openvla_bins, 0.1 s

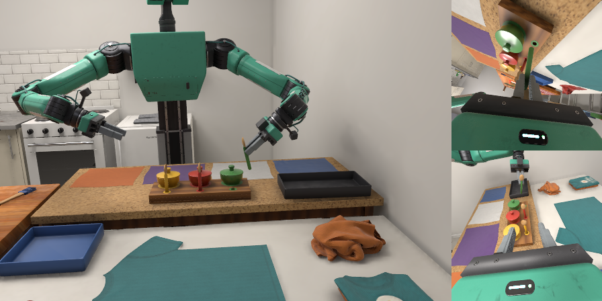R -344 -53 1281, 92 38 14, 5 24 -97, 50. L 77 -2 1331, -71 68 18, 18 43 -88, 10. Base. Camera 503, -3 -97 -25

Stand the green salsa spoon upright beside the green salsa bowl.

128 128 128 128 128 128 115 125 128 128 120 135 139 1 128 128 128
